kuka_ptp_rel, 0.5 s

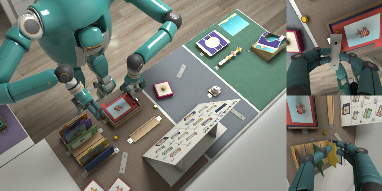R joints 57 74 -38 135 57 -77 69, 467 -209 998, 60 15 -79, 79 1 61, 12, tips 0 -15 146, 12 14 146, -12 13 146. L joints 86 37 -71 101 -97 89 -31, 418 28 896, -2 0 -100, -38 -92 1, 18, tips 0 19 130, 12 -15 131, -12 -15 131. Torso joints 473. Base. Camera 916 -420 2016, -34 36 -87, 65 76 6

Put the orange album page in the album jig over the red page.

R: GRIP(12.4)
L: PTP_REL {A1 0.22, A2 -4.23, A3 0.10, A4 -5.76, A5 -1.32, A6 -0.02, A7 16.75}
L: GRIP(2.6)
